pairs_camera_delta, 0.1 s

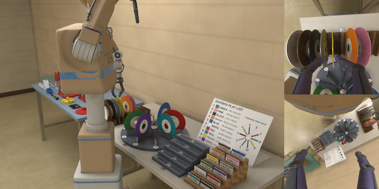R -25 -387 1479, 15 94 31, -2 -31 95, 126, tips 0 -74 146, 0 74 147. L -185 8 2157, -3 96 28, 81 -15 57, 18, tips 0 17 146, 0 -17 146. Base. Camera 880, -1 -95 -31

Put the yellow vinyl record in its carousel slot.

R: position x=+0 y=+0 z=+0 | L: position x=+2 y=+17 z=+6 grip=-10 thumb thumb_x=+0 thumb_y=-5 thumb_z=+0 index index_x=+0 index_y=+5 index_z=+0 | base forward=+0 left=+0 turn_left=+0.0
